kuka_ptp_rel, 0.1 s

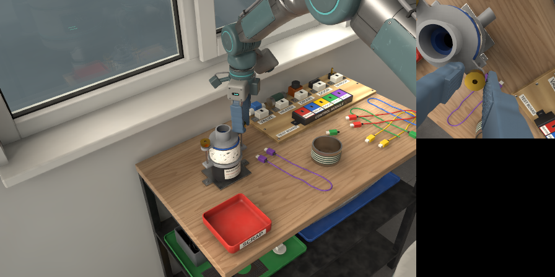R joints 8 59 68 0 52 137, 718 -95 149, 0 1 -100, 57 -82 -1, 31. Torso joints 258. Camera 25 460 783, 67 -42 -61, -58 -81 -8

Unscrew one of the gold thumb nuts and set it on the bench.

PTP_REL {A1 0.08, A2 -0.28, A3 0.60, A4 0.16, A5 -0.40, A6 6.81}
